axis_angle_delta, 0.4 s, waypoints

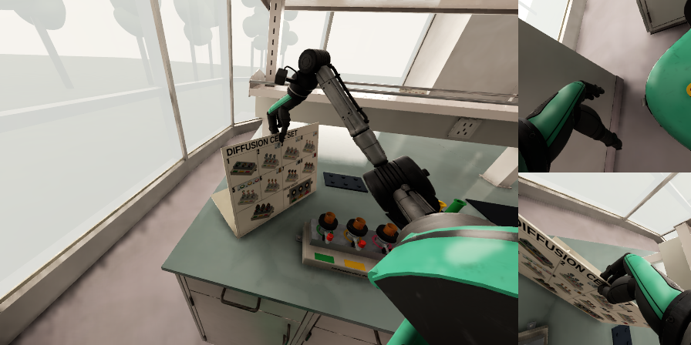R 531 -393 1131, -17 -6 -98, 96 19 -18, 0, tips 15 39 124, 23 52 125, 2 51 125, -10 42 57, -21 40 52. L 131 312 419, -13 16 -98, -99 7 14, 96, tips 15 12 123, 21 -106 124, 4 -106 125, -13 -107 122, -28 -104 102. Base. Head -32 28. Camera 124 -49 1338, 70 -47 -55, -53 -85 5

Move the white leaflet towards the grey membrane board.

right position: -1.7 -0.4 3.2; rotation: 0.24 -0.97 0.00 3.1; thumb: 0.4 2.6 -1.3; index: -0.4 -1.5 -0.7; middle: 0.3 -1.2 -0.7; ring: 0.0 0.1 -0.2; little: 0.0 0.1 -0.1
left position: 0.0 0.0 0.0
base: 0.0 0.0 0.0
